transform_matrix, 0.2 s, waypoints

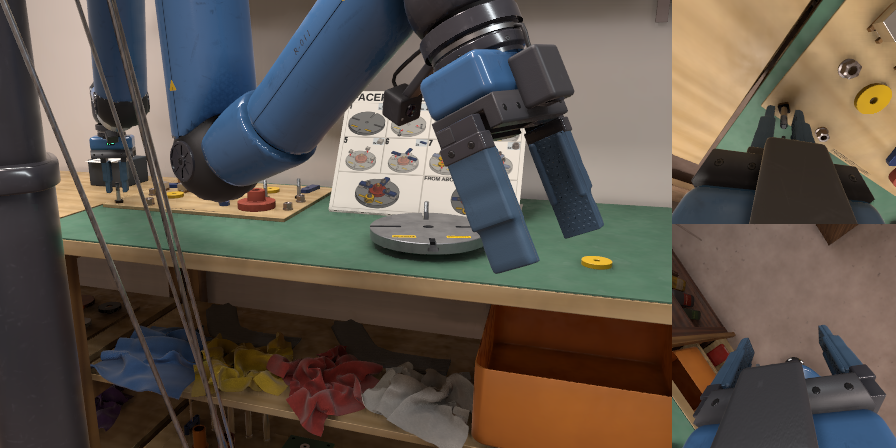R 197 -575 224, 14 -43 -89, -95 -31 0, 94. L 116 669 48, 0 0 -100, 94 -34 0, 26. Base. Camera -117 -852 337, 46 85 -26, 88 -48 -1
right matrix: 0.277 -0.950 0.142 0.197 -0.846 -0.311 -0.432 -0.575 0.455 0.000 -0.891 0.224; gripper: 0.094
left matrix: 0.338 0.941 0.000 0.116 0.941 -0.338 0.001 0.669 0.001 -0.001 -1.000 0.048; gripper: 0.026
base: 0.000 0.000 0.000

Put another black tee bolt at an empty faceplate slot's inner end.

right matrix: 0.277 -0.950 0.142 0.197 -0.846 -0.311 -0.432 -0.576 0.455 0.000 -0.891 0.224
left matrix: 0.338 0.941 0.000 0.116 0.941 -0.338 0.003 0.669 0.003 -0.001 -1.000 0.047; gripper: 0.000
